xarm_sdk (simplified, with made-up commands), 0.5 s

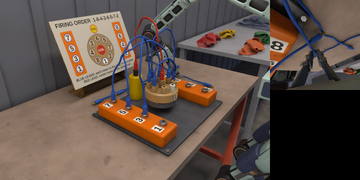R 527 2 841, -35 -46 -82, 80 -60 0, 16. Base. Camera -32 1007 1311, 58 -68 -45, -76 -65 0
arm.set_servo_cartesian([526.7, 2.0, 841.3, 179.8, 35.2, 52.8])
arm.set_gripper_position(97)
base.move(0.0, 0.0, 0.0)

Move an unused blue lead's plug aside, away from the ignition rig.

arm.set_servo_cartesian([588.0, -59.2, 872.5, 179.9, 34.8, 67.1])
arm.set_gripper_position(0)
base.move(0.0, 0.2, 0.0)
